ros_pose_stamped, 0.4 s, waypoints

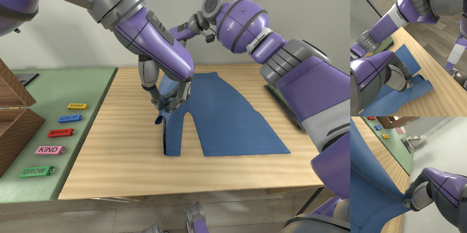R 713 -233 127, 40 3 -92, 35 92 18, 2, tips 14 34 125, 21 49 125, 7 52 126, -13 47 121. L 343 -66 211, 5 15 -99, 40 91 15, 0, tips 14 -42 124, 19 -57 124, 4 -57 126, -12 -52 121. Base. Head -22 52. Camera 188 -28 377, 57 -23 -79, -37 -93 0
right_pose: {position: {x: 0.7131, y: -0.2326, z: 0.1271}, orientation: {x: 0.195, y: 0.959, z: 0.054, w: 0.197}}
right_gripper: {position: 0.0023}
right_thumb: {thumb_x: 0.0141, thumb_y: 0.0336, thumb_z: 0.1246}
right_index: {index_x: 0.0212, index_y: 0.0495, index_z: 0.1254}
right_middle: {middle_x: 0.0073, middle_y: 0.0523, middle_z: 0.1261}
right_ring: {ring_x: -0.0126, ring_y: 0.0474, ring_z: 0.1214}
left_pose: {position: {x: 0.3432, y: -0.0662, z: 0.2107}, orientation: {x: 0.204, y: 0.976, z: 0.077, w: 0.009}}
left_gripper: {position: 0.0002}
left_thumb: {thumb_x: 0.0140, thumb_y: -0.0418, thumb_z: 0.1237}
left_index: {index_x: 0.0190, index_y: -0.0570, index_z: 0.1240}
left_middle: {middle_x: 0.0043, middle_y: -0.0570, middle_z: 0.1257}
left_ring: {ring_x: -0.0125, ring_y: -0.0522, ring_z: 0.1211}
base: {forward: 0.0000, left: 0.0000, turn_left: 0.000}
head: {pan: -0.384, tilt: 0.907}

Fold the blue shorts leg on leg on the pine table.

right_pose: {position: {x: 0.7046, y: -0.2559, z: 0.1437}, orientation: {x: 0.185, y: 0.960, z: 0.069, w: 0.200}}
right_gripper: {position: 0.0000}
right_thumb: {thumb_x: 0.0192, thumb_y: 0.0711, thumb_z: 0.1066}
right_index: {index_x: 0.0183, index_y: 0.0265, index_z: 0.1134}
right_middle: {middle_x: 0.0052, middle_y: 0.0397, middle_z: 0.1195}
right_ring: {ring_x: -0.0124, ring_y: 0.0470, ring_z: 0.1221}
left_pose: {position: {x: 0.3297, y: -0.1057, z: 0.2393}, orientation: {x: 0.195, y: 0.976, z: 0.093, w: 0.015}}
left_gripper: {position: 0.0000}
left_thumb: {thumb_x: 0.0195, thumb_y: -0.0738, thumb_z: 0.1070}
left_index: {index_x: 0.0196, index_y: -0.0407, index_z: 0.1169}
left_middle: {middle_x: 0.0048, middle_y: -0.0449, middle_z: 0.1202}
left_ring: {ring_x: -0.0125, ring_y: -0.0523, ring_z: 0.1211}
base: {forward: -0.0001, left: 0.0000, turn_left: 0.000}
